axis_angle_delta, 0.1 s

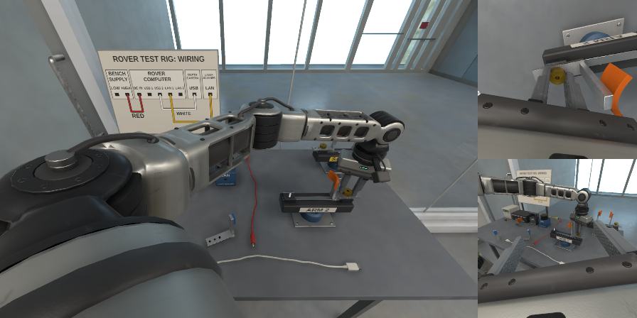R 400 -184 1150, 16 99 -7, 97 -14 20, 110. L 580 162 919, 0 0 -100, -47 88 0, 23. Base. Head 52 38. Camera 94 68 1329, 49 62 -62, 79 -62 0

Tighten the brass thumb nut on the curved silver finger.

right position: 0.0 0.0 0.0
left position: -0.2 0.0 0.0; rotation: 0.00 0.00 -1.00 29.5; gripper: 0.0
base: 0.0 0.0 0.0
